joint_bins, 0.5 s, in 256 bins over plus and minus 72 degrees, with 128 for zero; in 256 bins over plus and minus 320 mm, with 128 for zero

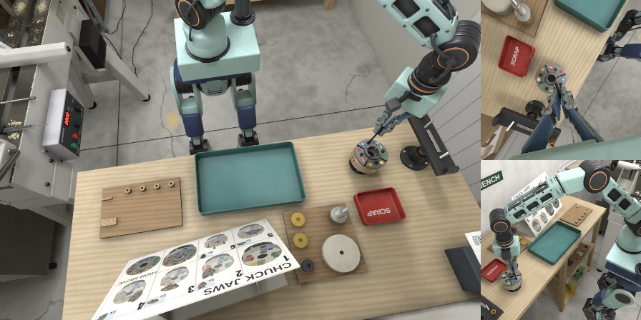R joints -46 42 5 73 -5 65 101, 426 448 173, 1 -1 -100, -76 -65 0, 4. Torso joints 414. Base. Camera 740 9 809, -41 5 -91, 16 99 -2

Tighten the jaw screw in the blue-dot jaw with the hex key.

139 129 146 127 115 130 49 0 128 128 128 128
